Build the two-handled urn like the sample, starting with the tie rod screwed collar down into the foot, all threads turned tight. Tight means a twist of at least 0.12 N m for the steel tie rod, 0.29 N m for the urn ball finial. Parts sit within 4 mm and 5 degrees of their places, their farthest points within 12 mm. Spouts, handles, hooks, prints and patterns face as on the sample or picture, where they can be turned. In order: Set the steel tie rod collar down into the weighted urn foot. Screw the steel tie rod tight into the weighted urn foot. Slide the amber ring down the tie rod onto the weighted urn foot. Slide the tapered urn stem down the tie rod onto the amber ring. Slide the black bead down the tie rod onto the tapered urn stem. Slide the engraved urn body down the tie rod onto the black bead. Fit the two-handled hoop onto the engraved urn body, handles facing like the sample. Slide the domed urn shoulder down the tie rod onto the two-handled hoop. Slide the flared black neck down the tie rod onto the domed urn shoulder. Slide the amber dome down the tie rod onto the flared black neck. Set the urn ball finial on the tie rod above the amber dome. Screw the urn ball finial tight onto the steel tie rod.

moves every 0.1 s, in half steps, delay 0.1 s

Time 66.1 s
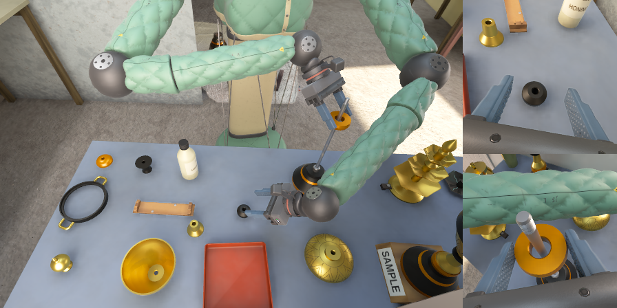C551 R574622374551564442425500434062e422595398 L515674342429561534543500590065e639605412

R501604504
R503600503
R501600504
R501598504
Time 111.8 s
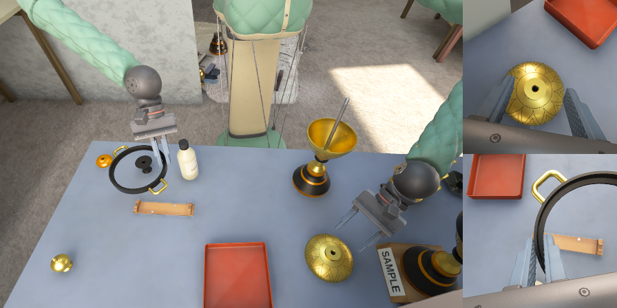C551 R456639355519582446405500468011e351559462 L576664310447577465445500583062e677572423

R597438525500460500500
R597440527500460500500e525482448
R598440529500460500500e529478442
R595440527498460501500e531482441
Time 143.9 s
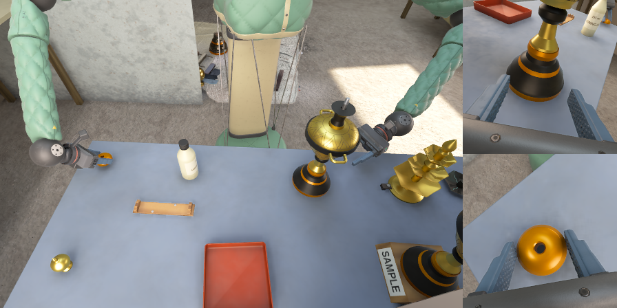C551 R379690399533579552585500447060e348570472 L599674388414531460458500591073e719600497

R568412494500506500500
R578418495500506500500
R584426493499508498500
R590430493499510498500 L501498502
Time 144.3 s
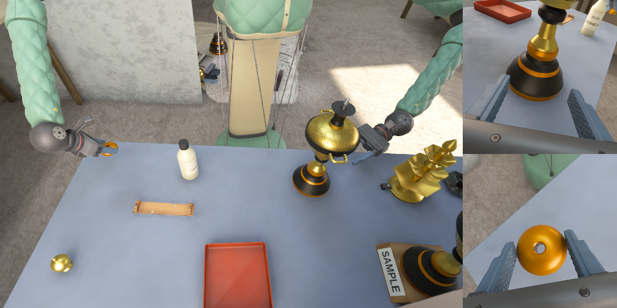C551 R392673398534579550583501444060e346565477 L599674388414531460458500591073e719600497

R591438495502510499500e504490482
R595440494502510499500e507494477
R596440491499510498500
R597444495500508500500
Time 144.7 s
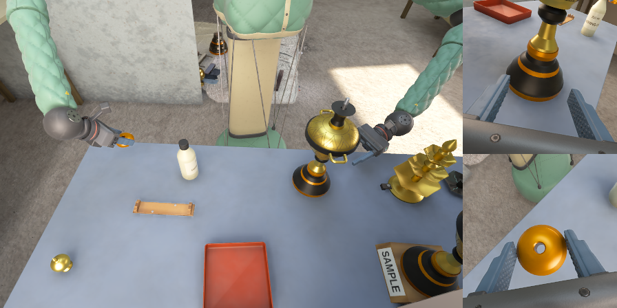C551 R412659396538579548578500438060e346563476 L599674388414531460458500591073e719600497

R599444493500508500500
R599446493499508498500
R601448494499510498500
R601448494500510500500
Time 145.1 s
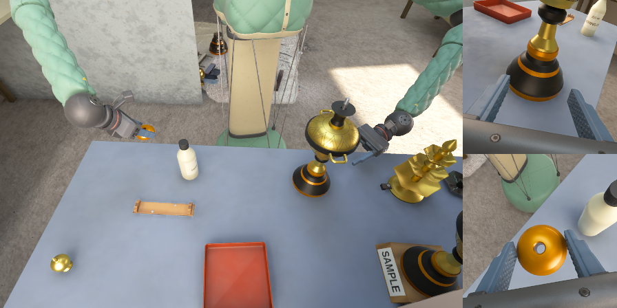C551 R431649395540579546575500433060e348563472 L599674388414531460458500591073e719600497

R603450493500508500500e522504444
R602450491499508498500e526502439
R602450491499508498500
R601452492500508500500
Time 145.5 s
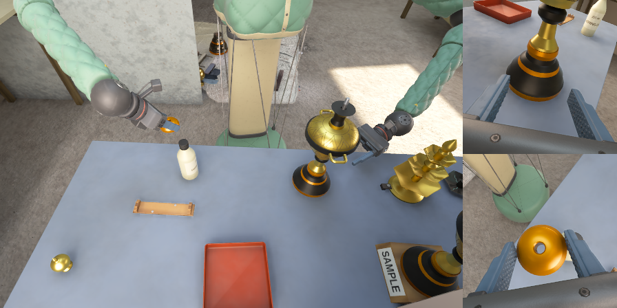C551 R456637392544579542570500428060e351564463 L599674388414531460458500591073e719600497

R603454493500508500500
R603454493500508500500
R601454494499508498500e543502427
R603454493499508498500e545500426
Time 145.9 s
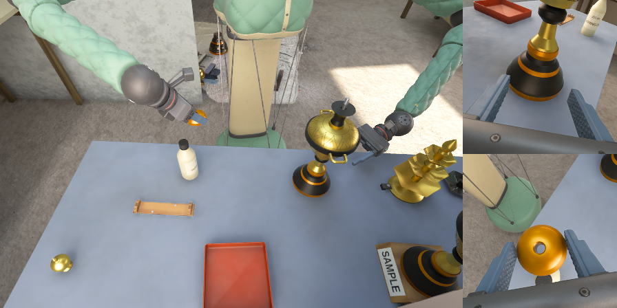C551 R478628390546579540565501424060e358565450 L599674388414531460458500591073e719600497

R603456493500508500500e549504425
R603456493500508500500e553500424
R602458491499508498500e557500424
R601458492499508498500e561498425
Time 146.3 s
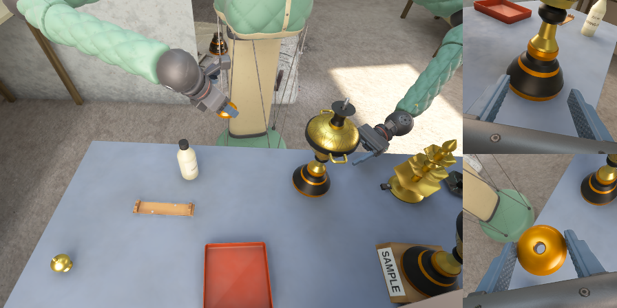C551 R500619388548579537560501420060e367564435 L599674388414531460458500591073e719600497

R602456491499508498500e569496422
R602456491500510500500e568496427
R601458492500510500500e575492427
R601460492499510498500e576486431
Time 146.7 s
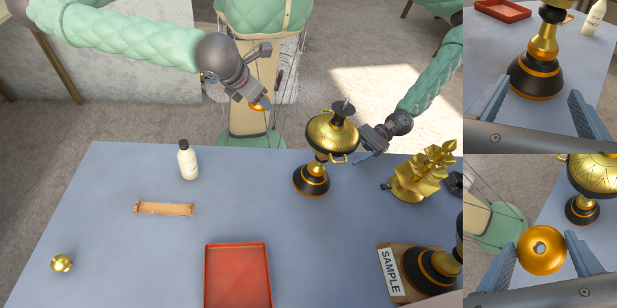C551 R523610386551579534555501417060e380563420 L599674388414531460458500591073e719600497

R600460490499512498500
R602456489499512498500
R598464491500514500500
R594466490500516500500
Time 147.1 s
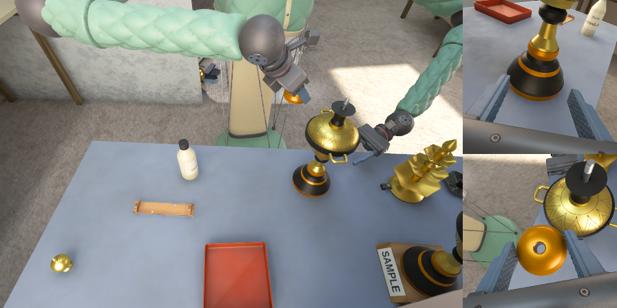C551 R546602383553579530548501412060e396559406 L599674388414531460458500591073e719600497

R570474489499514498500e561482461
R546482493497512499500e540486474
R518490498497508499500
R503494501
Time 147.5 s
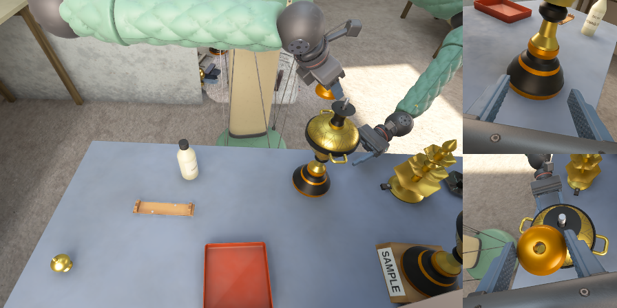C551 R563597381556579524539501408060e409555398 L599675388414531460458499591073e719601497

hold
R496498501
hold
hold
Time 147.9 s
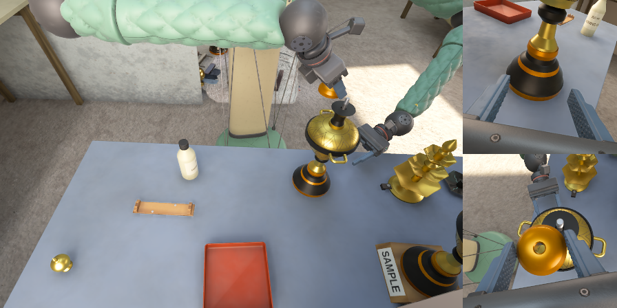C551 R563596380557579523538500407060e409555398 L599674388414531460458500591073e719600497

R496498501
R494498502
hold
hold
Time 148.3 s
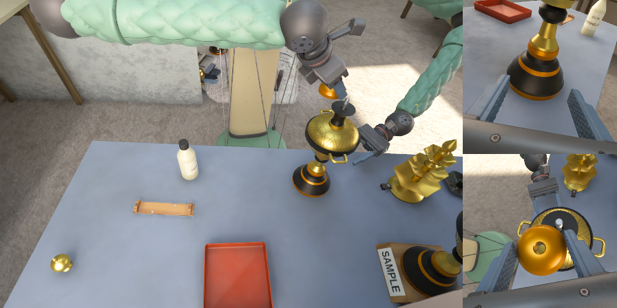C551 R563597380557579523538500407060e409555398 L599674388414531460458499591073e719600497

hold
hold
R520498496e528496482
R540498489e551498475
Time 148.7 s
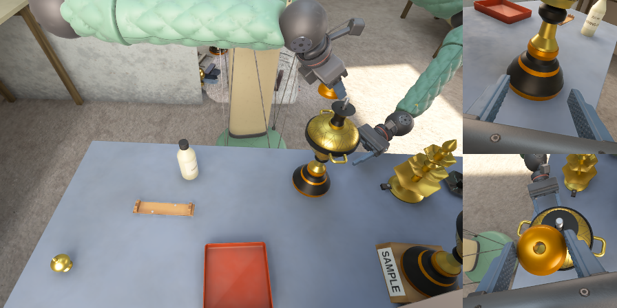C551 R564597380557579523538500407060e409555398 L599674388414531460458500591073e719600497

R548498486501500502500
R542502488
R523504492
R506508498
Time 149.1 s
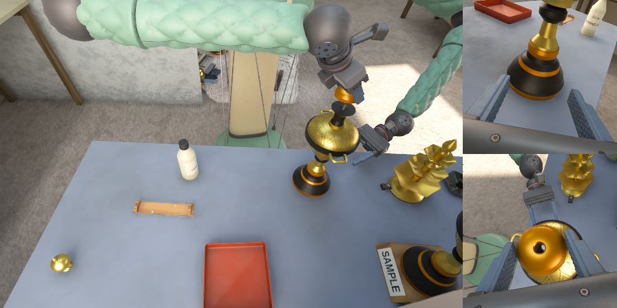C551 R573597377556580524538501407060e419554393 L599674388414531460458499591073e719600497

R496512501
R495510504
R497504503
hold
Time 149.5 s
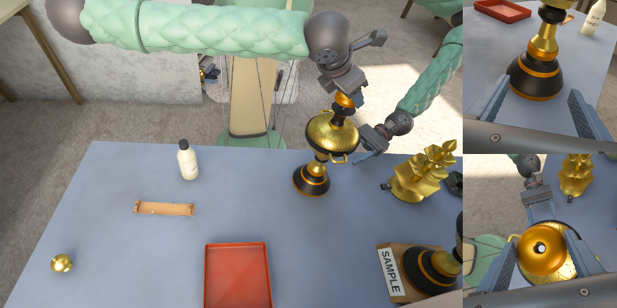C551 R574600377556579523538500407060e420555392 L599674388414531460458500591073e719600497

hold
hold
hold
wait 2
R497496503
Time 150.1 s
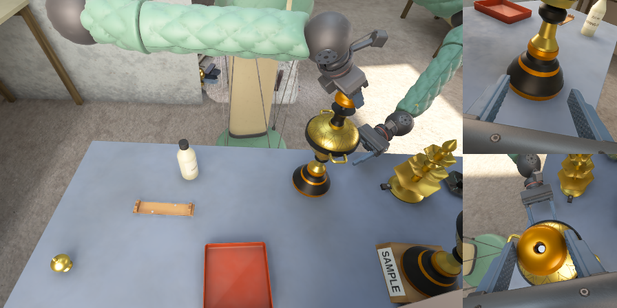C551 R574600377556579523538501407060e420556392 L599674388414531460458500591073e719600497

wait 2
R496514501
R496530501
R498532501
R499522503
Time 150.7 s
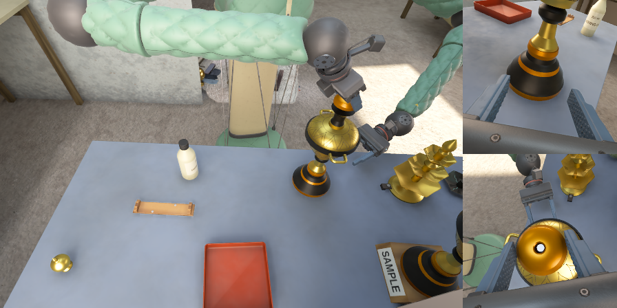C551 R574604377556579523538500407060e420558392 L599674388414531460458500591073e719600497

R497508503
R497502503
hold
hold
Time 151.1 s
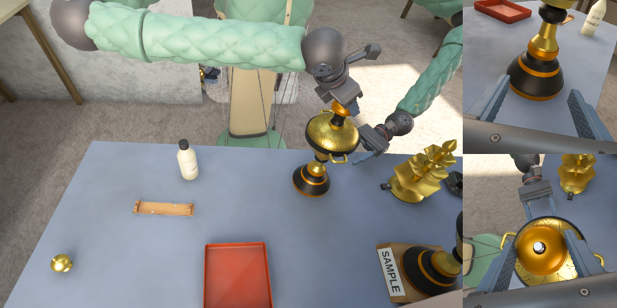C551 R574607377556579523538500407060e420559392 L599674388414531460458500591073e719600497

R499498503500500500518
hold
hold
R497496503
